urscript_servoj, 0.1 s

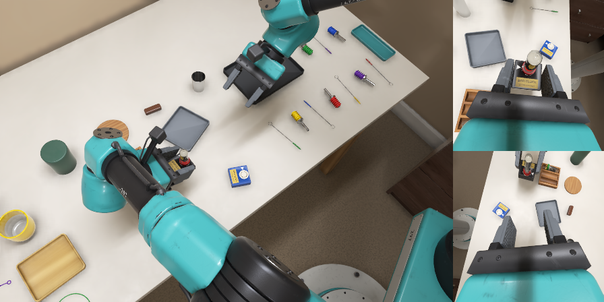R joints 1 37 90 41 47 57, 666 -170 207, 22 74 -64, 96 -6 26, 52. L joints -8 63 59 37 78 65, 710 13 117, -32 -78 -53, -93 37 1, 50. Camera 481 272 872, 18 -41 -90, -86 -51 5
servoj([0.0103, 0.6377, 1.5738, 0.7098, 0.8227, 0.9996]) # right
rq_move(115) # right
servoj([-0.1313, 1.1078, 1.0268, 0.6478, 1.3620, 1.1414]) # left
rq_move(120) # left

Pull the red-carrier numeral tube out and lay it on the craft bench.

servoj([0.0318, 0.6824, 1.5377, 0.8704, 0.8931, 0.9516]) # right
servoj([-0.1450, 1.0576, 1.0547, 0.6852, 1.2909, 1.2122]) # left
rq_move(147) # left
